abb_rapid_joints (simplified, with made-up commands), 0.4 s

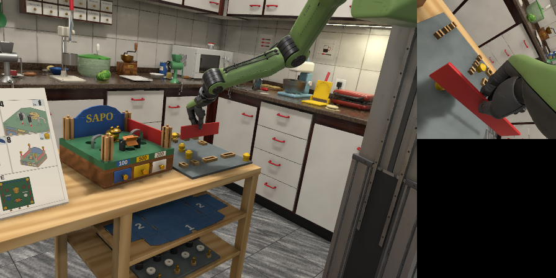R joints -15 43 79 -68 68, 280 -574 916, -31 -15 -94, 43 -90 1, 0, tips 15 40 125, 23 55 126, 5 56 125, -10 36 63. Torso joints 938. Base. Camera 681 589 1225, -35 -90 -28, -94 33 12
MoveAbsJ [-14.9,42.8,79.3,-67.6,68.5], v10, fine, tool0;
g_MoveTo 0.3;
Set_thumb [14.8,39.9,124.6];
Set_index [23.5,54.7,126.4];
Set_middle [5.5,55.6,125.2];
Set_ring [-9.7,35.8,63.3];
Set_torso [937.6];
Set_base [0.0,0.0,0.0];

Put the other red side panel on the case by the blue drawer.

MoveAbsJ [-25.4,53.3,81.5,-55.0,75.3], v200, fine, tool0;
g_MoveTo 0.0;
Set_thumb [17.9,62.3,115.3];
Set_index [21.1,43.2,122.1];
Set_middle [5.2,45.6,120.3];
Set_ring [-9.8,35.8,63.3];
Set_base [0.1,0.0,0.0];
